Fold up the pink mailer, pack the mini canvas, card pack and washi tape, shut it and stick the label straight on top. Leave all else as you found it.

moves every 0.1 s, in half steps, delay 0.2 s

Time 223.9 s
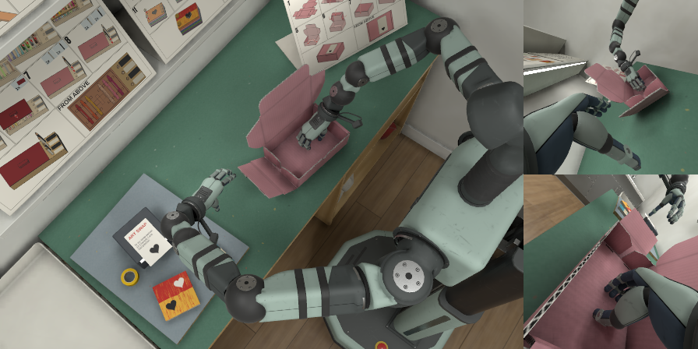C566 R530828417503600501416503446032t512517604i518561606m503561606r489562602e606746449 L464797365526590533458542419080t512511603i517411604m503410605r489410603e486735286

hold
R500510500500500500500i499511500
R500520500m500503500
R500522500
hold
Ri500509501
Ri500508501
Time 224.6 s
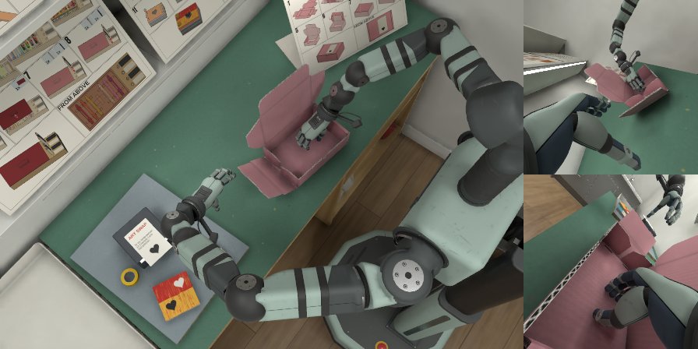C566 R529829417501600500416501446033t512517604i517563605m504562605r489562602e607747449 L464797365527590533458542419080t512511603i517411604m503410605r489410603e486735286

L500502500t500497501i500502500m500502500r500501500
L507512497506508498500t500493501i500505501m500506500r500505500
R505522502i500508501 L515524494509516496500t500490501i500508501m500509500r500508500
Rm499502501 L519530493512520498500t500489500i501509500m500510500r500510500
Ri500507501 L519530493514520497500t500489500i501510500m500510500r500510500
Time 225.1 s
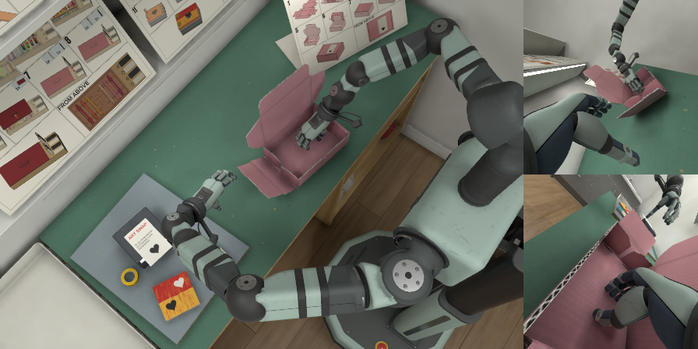C566 R529829417501600500416500446033t512517604i518563605m504563605r489562602e606747449 L466799364529589535455545423075t513504605i517416605m503416605r489415603e486737287

R507524502m499501501 L519532495514518497500t500494500i500510500m500511500r500511500
L521534494511518496500t500495500i500505500m500505500r500504500
R507524502 L527544498513520495500t500496500i500504500m500505500r500504500
R507526502t501501501m500501501 L532554505514520497500t500490500i500504500m500502500r500503500
L524546508507514497500t500499500i500501500m500501500r500501500
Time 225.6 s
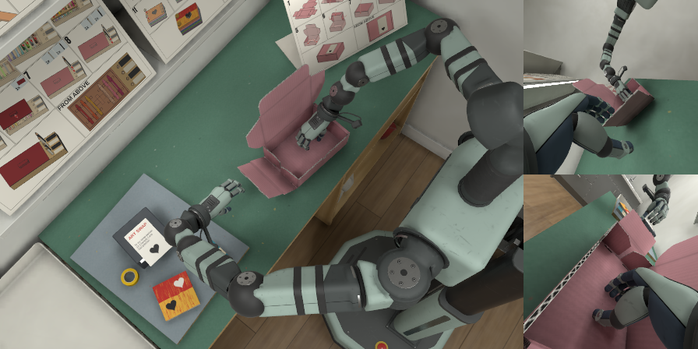C566 R529829417501600500416500446033t512516604i518562605m503562605r489562602e606747449 L471808362539584539444555438052t513493604i518429605m503428605r489427603e487748291

L514528509t500496500i500503500m500502500r500501500
R507528502t501502500 L510518509500500500500t500503500i500499500m500501500
L507516508
L504510505i500499500
Ri499508501 L501504504
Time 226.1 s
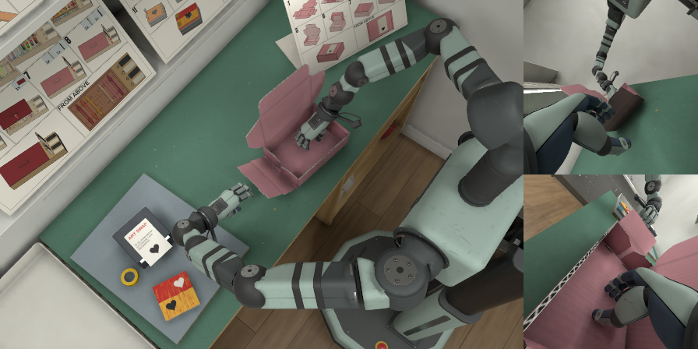C566 R529828417501600500416501446033t513516605i518561605m503562605r489562602e606747449 L476816364542582539441557444047t513490605i518430605m503430605r489429603e488755296

hold
Rt500503500
L501498504
L515488518
Rt501504499 L531478531
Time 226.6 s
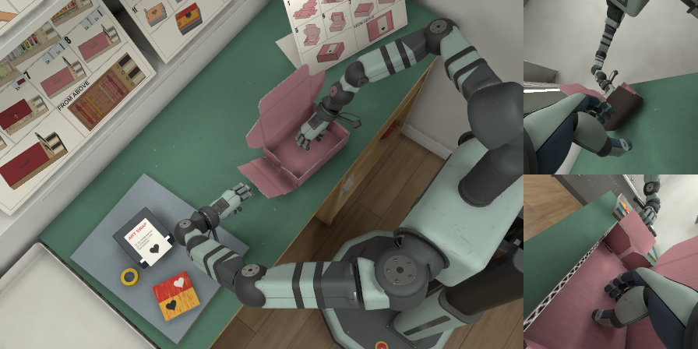C566 R529828417501600500416501445033t513516605i518561605m503561605r489562602e606747449 L476816365542582540441557443048t512491605i518430605m503430605r489429603e488755296

L541470538497500503500
Rm501502501 L543466539495500504500
L541462538492500507500
Rt500502500 L540464536491500510500
Ri499509501m500503501 L541468540490500513500
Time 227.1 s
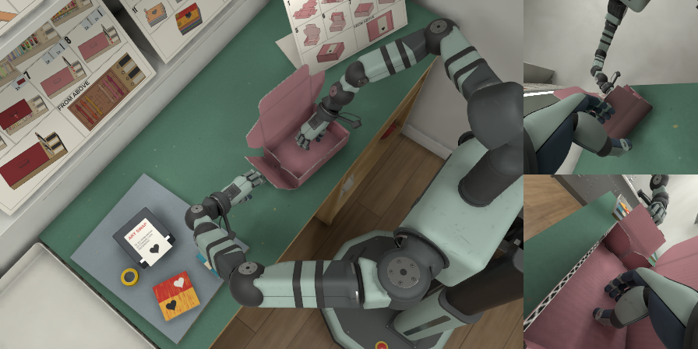C566 R529829417500600500416500446031t513518604i518561605m503561605r489562602e606747449 L486809374539584537439554442048t512491605i518430605m503431605r489429603e486745295

L545478543488500513500
L547484544487502511500e503462529
Rt500501500 L547490544487500511500e503470531
R508528503i499509501 L545496543489500511500m500499500e505476535
L538504537493500509500e505484535
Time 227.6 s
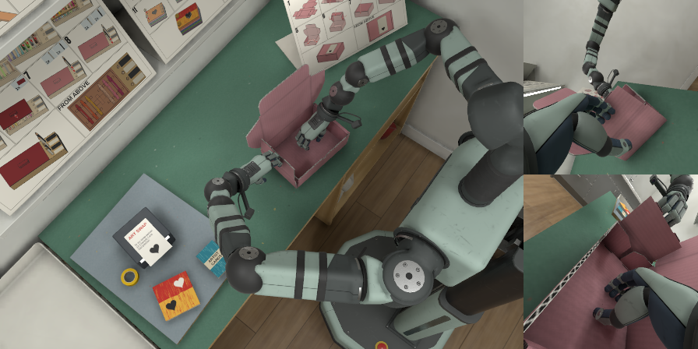C566 R529829417501600500416500446031t513518604i518561605m503561605r489562602e606747449 L497803384529591528434540437048t512491605i518430605m503431605r489429603e486733301

L534512532496500506500e503502531
Rt499500500 L529520530497500503500
L527528526
Ri499510501 L525534525t500499500i500499500m500500501r500502500
Rt499499500m500503501 L518540519498500501500
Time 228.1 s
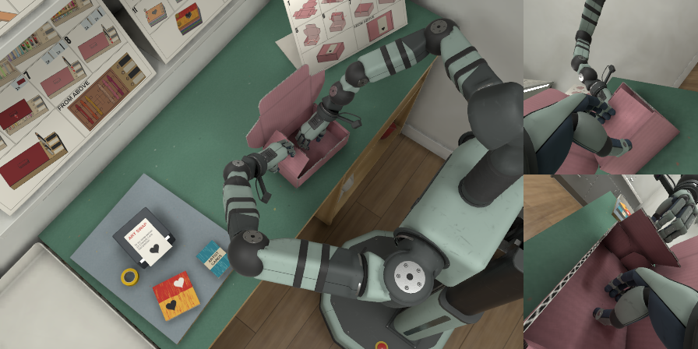C566 R529829417501600500416500445031t513518604i518561605m503561605r489562602e606747449 L505807392525594524432534435046t512491605i518433605m503431605r489429603e487733309

L512544515496500501500i500501500m500501500
L507546508492500507500i500501500r500504500
Rt499499501 L504548505486500514500t501490500i500504500m500502500r500507500
L501548502480502521500
L497546503478504526500
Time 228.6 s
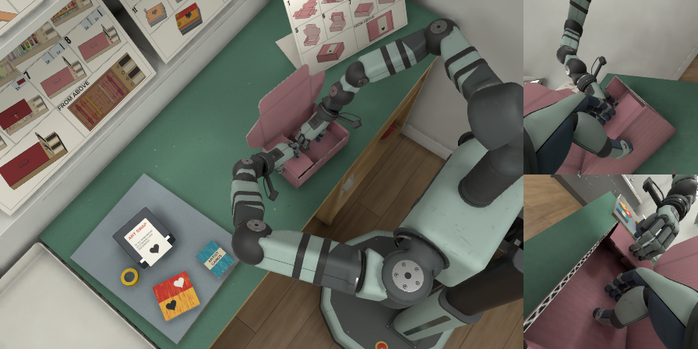C566 R529829417501600500416500446031t513518604i518561605m503561605r489562602e606747449 L508817395520596518430527434047t512493604i518434605m503433605r489434603e489736316

Rt499498501 L492544507477510528500i500502500m500502500r500502499
Ri500510501 L491538510479516523500t500493499i500502500m500501500
Rt499497500 L493524509486512514500t499491499i500505500m500503500r500502499
Lt499490498i500507499r500501500
Rt499496500 L496502501499500503500t499489498m500503499
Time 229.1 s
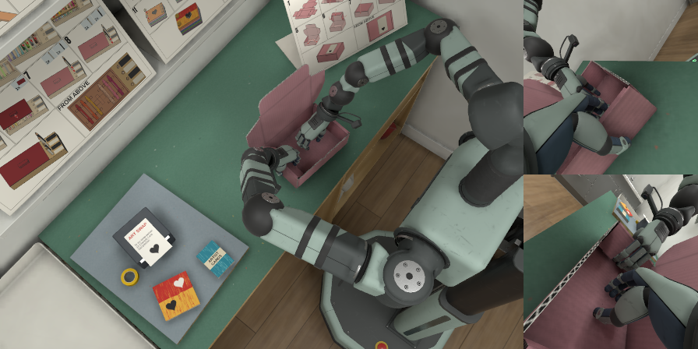C566 R529828417501600500416501446031t513519605i518562605m503562605r489562602e606747449 L506826396501600500422501437040t513488605i518436605m503435605r489439602e495734330

Rm500503501 Lt499487498i500506499m500503499
Rt499496500 Lt499487498i500506499m500503499r500501500
Li500506499
L498500505503500501500t499485498i499507499m500502500r500502500
Rt499496501 L494500507506500504500t499483497i499508499m500503500
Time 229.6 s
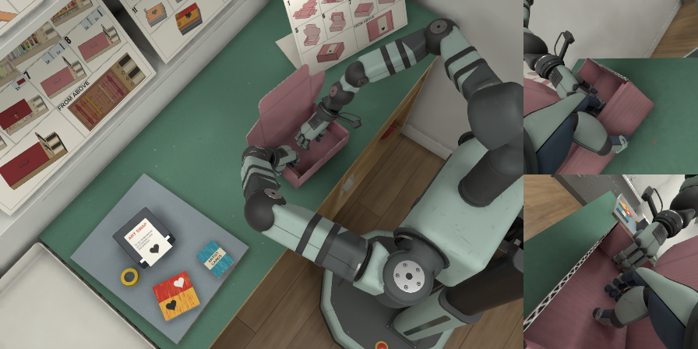C566 R529829417501600500416501446031t513518604i518561605m504561605r489562602e606747449 L506827395500600500422499437032t514485604i518440605m504440604r489440602e495733330

Ri499511501 L490500508508500505500t499482497m500503500r500502500
L489500511510500505500t498481495i500508498m500504499r500502500
L490500513508498505500t497480495i500509498m500504500
Rt499495500 L490502513508498505500t496480494i500511497m500504499r500502500
L489502511508498505500t496479494m500504499r500502500
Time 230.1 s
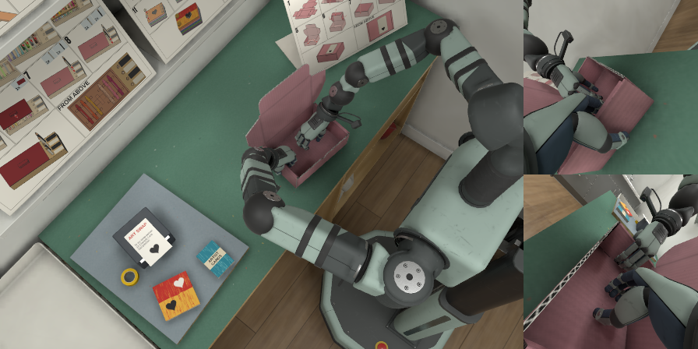C566 R529829417501600500416501446032t513518604i517562605m503562605r489562602e606747449 L504827396496600505423500437024t516480604i518443605m504443604r489443602e494733329

Ri501511501 L490502508508500505500i499511497m500504499r500502500
L492500507507500506500t497478493i499511497m500504499r500503500
Rt499496501i502509501 L490500508506498504500t496477492i499512496
Rt500503500i501500500m500499500 L491500510506498504500t496476492i499513496m500505498r500503499
Rt501509499i501495500m500497500 L490500508506498504500
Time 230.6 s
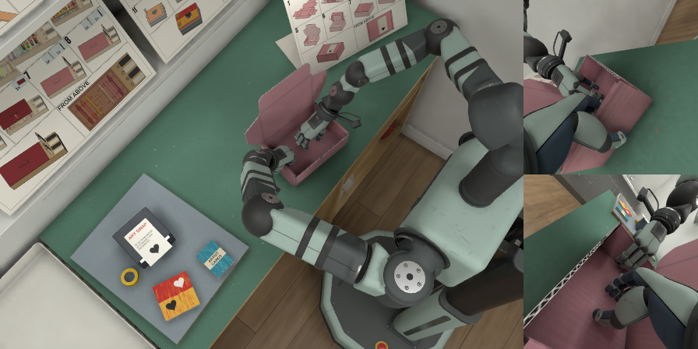C566 R528829418500600500416500446033t512516604i517562605m503562605r489562602e606747449 L503827397492599510423500436022t515479604i518444605m503444604r489445602e493732327

Rt501515497i501492499m500496499 L490500508507498506500t497475491i500514496m500506498r501504499
Rt501515497 L490500508507498506500t498474490i500515495
Rt501510498 L490500508506498504500
Rt499491502i501501501m500502501r500499500 L491498505506498504500t498472488i498517494m500509497r500504499
Rt499488503i501506502m500505502r501500500 L493498505t499473489i498517494m501510497r500505499
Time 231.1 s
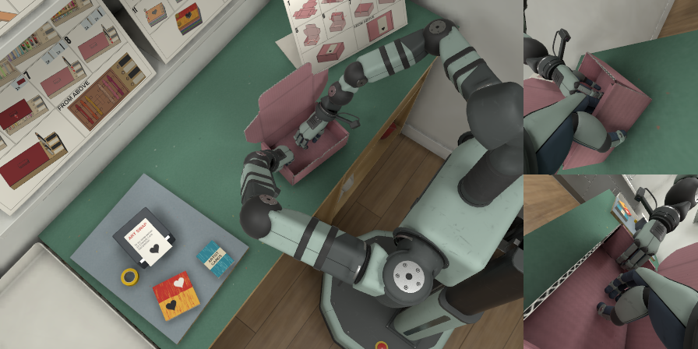C566 R527829418500600500416500446015t513529602i517557604m503558604r489562602e606747449 L501827398488598514424500435016t514475603i519447604m503446604r490446602e493732326

Rt499486502i501508502m500506502 L495496504503500503500t499474489i499516494r500505498
Rt499485502i501509502m500507502 Lt500475488i500513495r500503499
Rt499484502i501510502 Lt501474487i500514494m500506498r500502500
Rt499485502i501511502m500507502 Lt501473486i499515494m500507498
Rt499485502i502511503m500507502 Lt501471485i497514494m500508497r500502499
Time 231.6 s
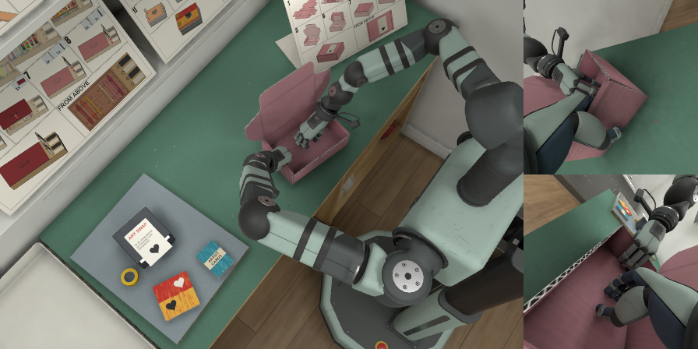C566 R528829418501600501416501446023t513523603i517557604m504559604r490562602e606747449 L500827398487598515424500435004t513469602i520454603m504452603r490450601e493732325

Rt499485502i502512503m500507503 Lt499476489i494509497m500505498r500502499
Rt499485501i502512502m500507502 Lt498482493i494505498m499503499r500501500
Rt500488501i502513502 Lt498487496i498504499m499502500r500500501
Ri502514502 L499496509503500501500t498491497i499502499m500501499
Rt500496501m499505502 L494492511515502505500t498493498
